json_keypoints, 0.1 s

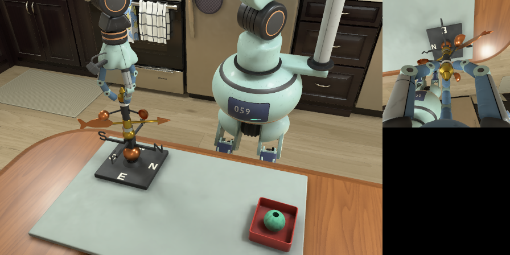R 398 -284 266, 1 0 -100, -62 -78 0, 31, tips 0 -23 146, 21 12 146, -20 12 146. Base. Camera 1069 143 720, -76 -27 -59, -33 94 -1
{"arm": {"points": [396.8, -283.9, 385.8, 413.6, -264.0, 266.0, 382.0, -303.8, 265.7], "thumb": [0.0, -23.3, 146.1], "index": [20.5, 11.6, 146.4], "middle": [-20.3, 11.7, 146.1]}, "base": [0.0, 0.0, 0.000]}

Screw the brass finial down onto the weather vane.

{"arm": {"points": [396.8, -284.3, 385.9, 402.9, -258.9, 266.0, 392.5, -309.0, 265.8], "thumb": [0.0, -23.5, 146.1], "index": [20.6, 11.5, 146.4], "middle": [-19.9, 11.5, 146.0]}, "base": [0.0, -0.1, 0.000]}
